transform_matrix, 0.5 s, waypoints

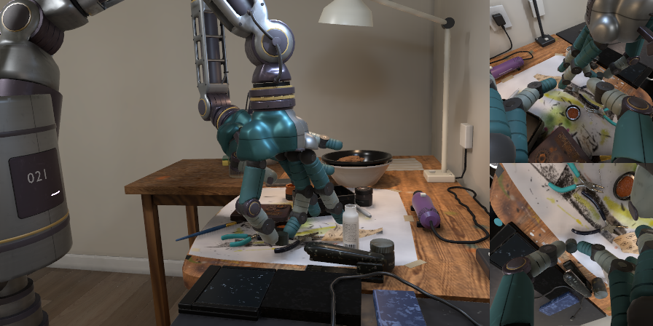R 749 -29 60, 1 0 -100, 60 80 0, 22, tips 0 -26 231, 37 136 227, 0 24 234, -37 136 228. L 735 123 142, 68 -61 -41, -67 -74 0, 63, tips 0 47 231, 37 -159 211, 0 -44 234, -37 -159 211. Camera 905 -774 340, -28 94 -19, 96 27 -7
right matrix: -0.800 0.600 0.009 0.749 0.600 0.800 -0.001 -0.029 -0.008 0.004 -1.000 0.060; gripper: 0.022; thumb: 0.000 -0.026 0.231; index: 0.037 0.136 0.227; middle: 0.000 0.024 0.234; ring: -0.037 0.136 0.228
left matrix: 0.302 -0.673 0.675 0.735 -0.277 -0.740 -0.613 0.123 0.912 -0.002 -0.410 0.142; gripper: 0.063; thumb: 0.000 0.047 0.231; index: 0.037 -0.159 0.211; middle: 0.000 -0.044 0.234; ring: -0.037 -0.159 0.211

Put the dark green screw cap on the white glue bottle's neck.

right matrix: -0.541 0.841 0.005 0.783 0.841 0.541 0.002 -0.021 0.000 0.005 -1.000 0.158; gripper: 0.007; thumb: 0.000 -0.020 0.229; index: 0.037 0.132 0.230; middle: 0.000 0.013 0.231; ring: -0.037 0.142 0.224
left matrix: 0.303 -0.672 0.676 0.750 -0.278 -0.741 -0.612 0.110 0.912 -0.002 -0.411 0.133; gripper: 0.053; thumb: 0.000 0.044 0.232; index: 0.037 -0.164 0.206; middle: 0.000 -0.040 0.235; ring: -0.037 -0.164 0.206
